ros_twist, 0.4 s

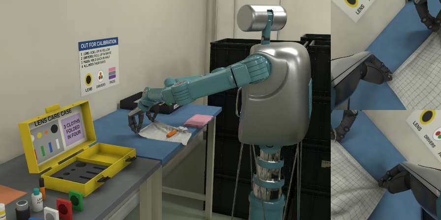R 659 -99 853, -5 0 -100, 99 10 -5, 0, tips 17 54 119, 26 47 123, 4 55 125. L 660 99 852, -4 0 -100, -99 11 4, 0, tips 16 -41 125, 22 -52 126, 6 -48 126. Base. Camera -212 1763 1462, 38 -89 -26, -92 -40 1

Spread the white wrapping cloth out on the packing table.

right_twist: {linear: {x: 0.004, y: 0.000, z: -0.019}, angular: {x: -0.02, y: 0.04, z: 0.00}}
right_gripper: {position: 0.000}
right_thumb: {thumb_x: 0.000, thumb_y: 0.000, thumb_z: 0.000}
right_index: {index_x: 0.000, index_y: 0.000, index_z: 0.000}
right_middle: {middle_x: 0.000, middle_y: 0.000, middle_z: 0.000}
left_twist: {linear: {x: 0.001, y: -0.001, z: -0.018}, angular: {x: 0.01, y: 0.04, z: 0.00}}
left_gripper: {position: 0.000}
left_thumb: {thumb_x: 0.000, thumb_y: 0.000, thumb_z: 0.000}
left_index: {index_x: 0.000, index_y: 0.000, index_z: 0.000}
left_middle: {middle_x: 0.000, middle_y: 0.000, middle_z: 0.000}
cmd_vel: {linear: {x: 0.000, y: 0.000}, angular: {z: 0.000}}
